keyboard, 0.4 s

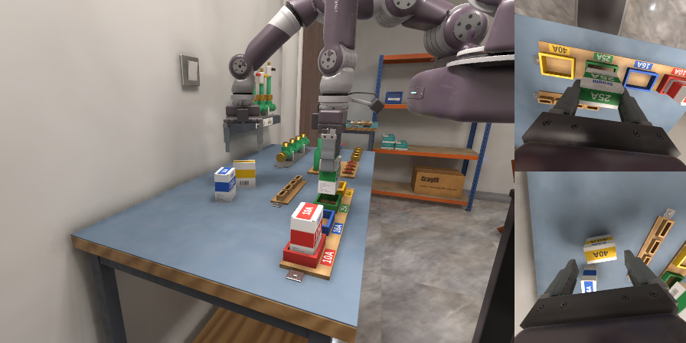R -40 149 783, 0 100 0, 100 0 3, 84. L 172 153 609, 0 100 0, -41 0 -91, 65. Base. Camera 1121, 0 28 96, 100 0 0

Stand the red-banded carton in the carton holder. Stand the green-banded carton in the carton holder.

L> f13 s1 x1
